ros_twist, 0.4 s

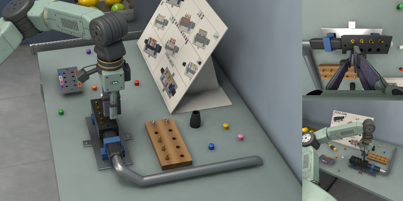R 674 -68 95, 0 0 -100, -2 100 0, 5. Camera 521 -1103 905, 19 78 -60, 97 -24 0

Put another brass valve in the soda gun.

twist: {linear: {x: 0.000, y: 0.000, z: -0.019}, angular: {x: 0.00, y: 0.00, z: 0.00}}
gripper: {position: 0.000}
